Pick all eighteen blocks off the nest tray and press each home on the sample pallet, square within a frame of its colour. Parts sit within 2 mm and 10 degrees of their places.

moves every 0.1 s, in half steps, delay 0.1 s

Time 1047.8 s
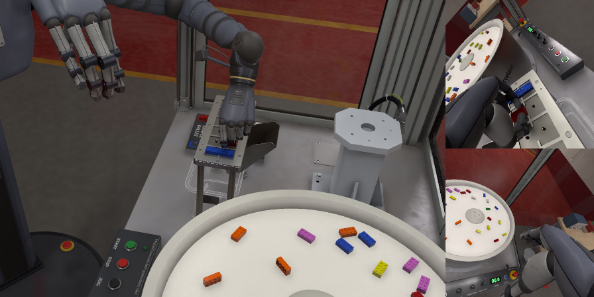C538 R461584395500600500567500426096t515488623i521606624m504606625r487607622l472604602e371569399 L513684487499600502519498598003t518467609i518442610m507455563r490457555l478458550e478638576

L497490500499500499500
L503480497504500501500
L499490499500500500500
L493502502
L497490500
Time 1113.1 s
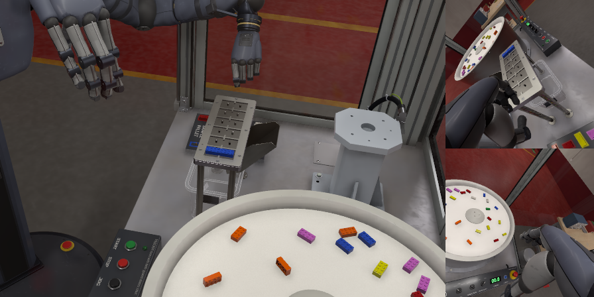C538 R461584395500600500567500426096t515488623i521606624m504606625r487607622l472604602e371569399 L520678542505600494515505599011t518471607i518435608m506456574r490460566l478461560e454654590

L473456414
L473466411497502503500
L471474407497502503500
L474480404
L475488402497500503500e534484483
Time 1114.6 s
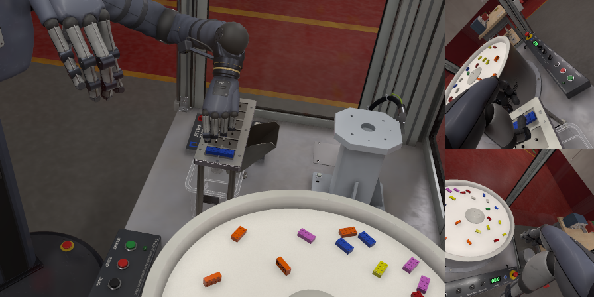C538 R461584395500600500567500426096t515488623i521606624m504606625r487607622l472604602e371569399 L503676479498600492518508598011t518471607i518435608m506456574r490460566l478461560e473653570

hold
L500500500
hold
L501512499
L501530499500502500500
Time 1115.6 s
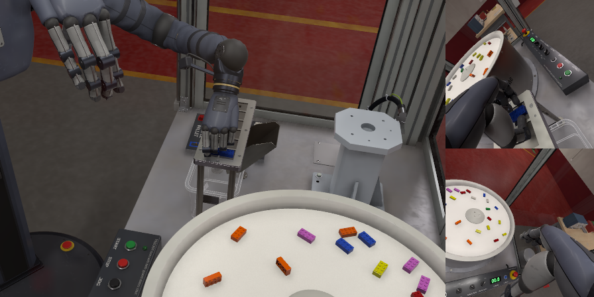C538 R461584395500600500567500426096t515488623i521606624m504606625r487607622l472604602e371569399 L503686479498600492519508598011t518471607i518435608m506456574r490460566l478461560e470657570

hold
hold
Lt500500501
Li500501500
L500506500t500495501i501505500
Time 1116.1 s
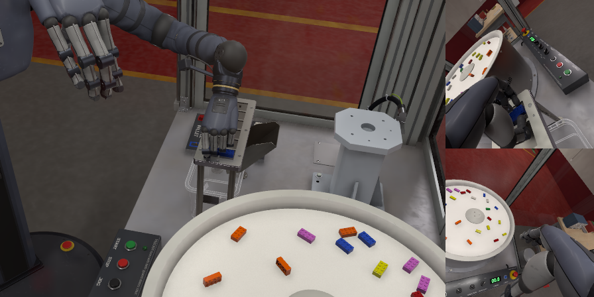C538 R460584395500600500567500426096t515488623i521606624m504606625r487607622l472604602e371569399 L503686479499600492519508598010t518471606i518435608m506456574r490460566l478461560e470657570

hold
Li500505500
Lt499500500i499500500
Lt500495497i501508496m500500498r500500499l501500499
Lt501487493i503515491m500500497r500500497l501500497
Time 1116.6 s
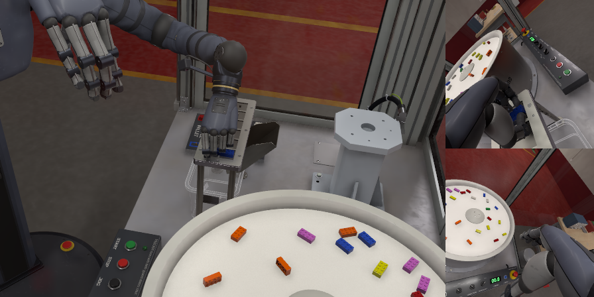C538 R460584395500600500567500426096t515488623i521606624m504606625r487607622l472604602e371569399 L503686479499600492519508598004t518467606i518439608m507456574r490460566l478461560e469657570

Lt502482489i504520487m500500497
Lm500500497r500500497l501500497
Lt502480489i505521487m500500497r500500497l501500497
Li504521487m500500497
L500504500m500500497r499500497l500500498
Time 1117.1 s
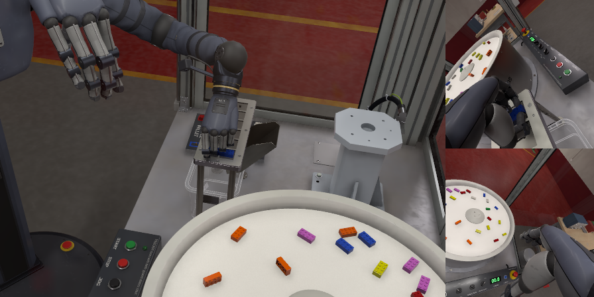C538 R460584395500600500567500426096t515488623i521606624m504606625r487607622l472604602e371569399 L503686479498600492519508598003t519466606i518440608m507456569r491460561l480461555e469657570

hold
Lt502480488i505521486m500500497r500499497l500499498
hold
Lm500500497r500499498
Lm500499498l500499499
hold
Lm500499499r500499499
hold
Ll500499499
L501502499r499499499
hold
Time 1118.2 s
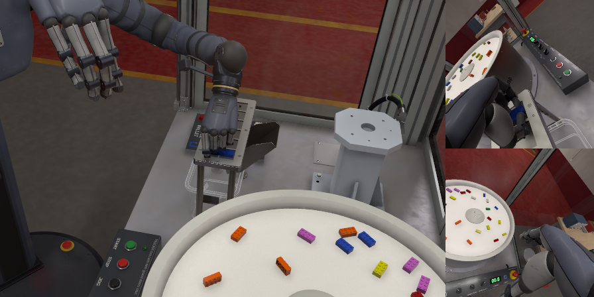C538 R460584395500600500567500426096t515488623i521606624m504606625r487607622l472604602e371569399 L503686479498600492519508598004t518466606i518440608m507455563r490458556l478459551e469657570

L501500499
hold
L501498499
L501498499501500499500
L501498499503500500500t501482489i504519487
L501496499503500500500t502480488i505520486
L501496499503500500500t502479487i505521485
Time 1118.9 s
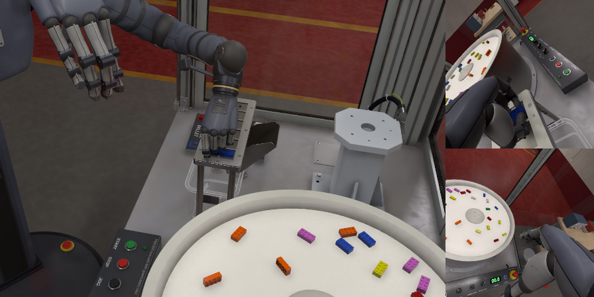C538 R461584395500600500567500426096t515488623i521606624m504606625r487607622l472604602e371569399 L503686479498600494519506598004t519467606i518440609m507455563r490457556l478458551e470657570

L501494499504500498500t501481489i504519487
Lt502479487i505521485
L501492499501498499500
L501492499501498499500
L501492499503500500500
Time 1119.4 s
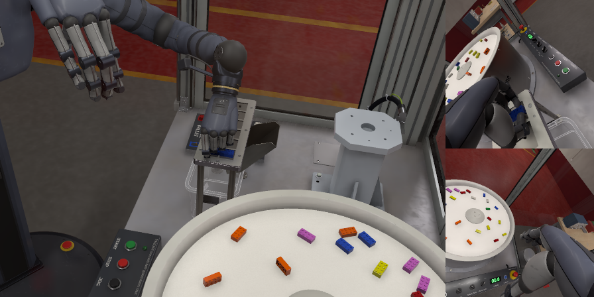C538 R461584395500600500567500426096t515488623i521606624m504606625r487607622l472604602e371569399 L503686479499600497519503598004t519467607i518441609m507455563r490457556l478458551e471656569

L501490499504500498500
hold
L500490500501500499500
L500490500
L500490500
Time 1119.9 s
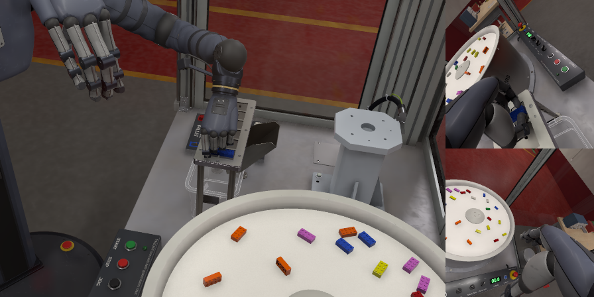C538 R461584395500600500567500426096t515488623i521606624m504606625r487607622l472604602e371569399 L503686479500600499519501598004t519467607i518441609m507455563r490457556l478458551e472655568

L500490500
L499488499
L499488499501500499500
L499488499t501478485
L499486499
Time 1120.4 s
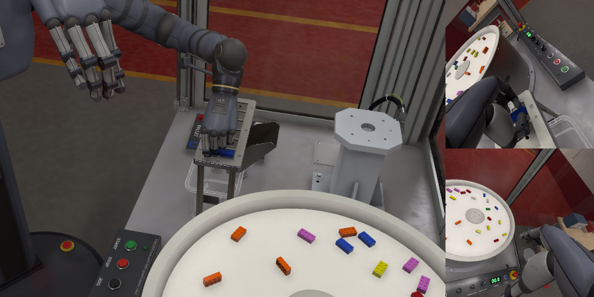C538 R461584395500600500567500426096t515488623i521606624m504606625r487607622l472604602e371569399 L503685479500600500519500598004t519467608i518441609m507455563r490457556l478458551e472655568

L501484499501500501500
L503484497
L501490499497498500500t501476483i505523482
L493500502494498497500
L494498500
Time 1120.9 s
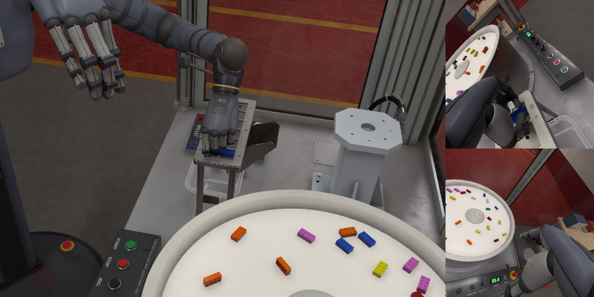C538 R461584395500600500567500426096t515488623i521606624m504606625r487607622l472604602e371569399 L503685479499600500519500598003t519467608i518441610m507455563r490457556l478458551e473655568

L501486499503500503500
L500490497
L493502502499500499500
L493498502
L501486499503502500500t503476483i505523482
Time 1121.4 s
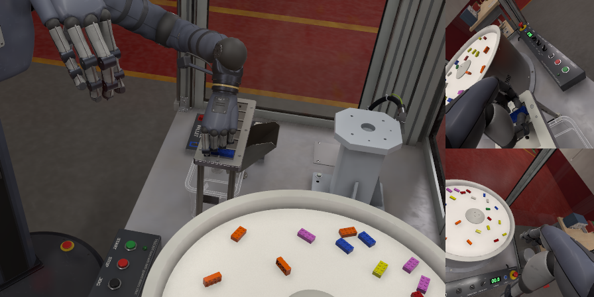C538 R461584395500600500567500426096t515488623i521606624m504606625r487607622l472604602e371569399 L503685479500600499518501598003t518466608i519441610m507455563r490457556l478458551e472655569

L500490497
L493502502496500499500
L494498500496500499500
L501484499504500501500t503477485i506524482
L504488504t501491497i505521483
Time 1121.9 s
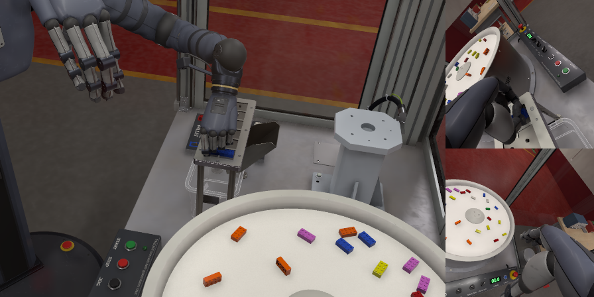C538 R461584394500600500567500426096t515488623i521606624m504606625r487607622l472604602e371569399 L503684478500600499519501598000t520449594i519449607m507455563r490457556l478458551e472655568

L493512507499500499500t500496505i503515488
L489520506496500499500i504516488
Lt500500507i503512492
L499504501t499506509i501505496m500501502r500500501l500501502
L501500499500500500500t499506509m500501503r500501503l501501503
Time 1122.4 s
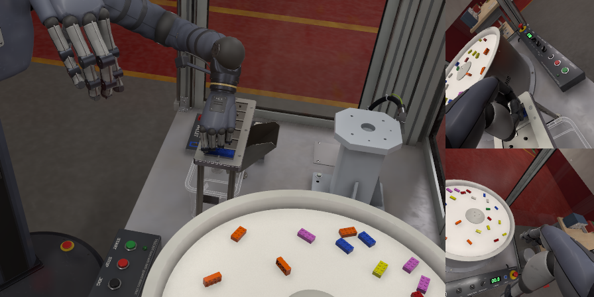C538 R460584395500600500567500426096t515488623i521606624m504606625r487607622l472604602e371569399 L502684479500600499519501598000t520445594i520452607m507455563r490457556l478458551e472655569

Lt499505509m500501504
Lt499504508i502508494r500501502
Lt499505508i501506494r500500501l500500501
Lt499506508i501505495m500500501r500500501
hold
